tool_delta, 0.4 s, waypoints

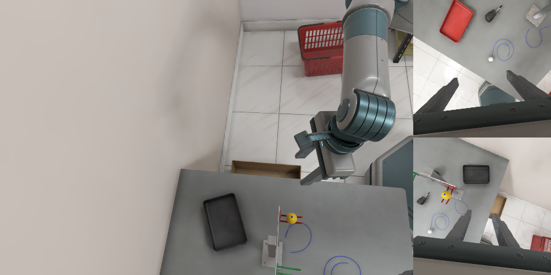R 98 726 259, -28 96 2, -5 -4 100, 56. L 313 814 -40, 0 100 0, -54 0 84, 128. Camera 1053, -17 88 44, 98 19 0

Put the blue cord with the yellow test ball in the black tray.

R529377470494517528500 L499498501
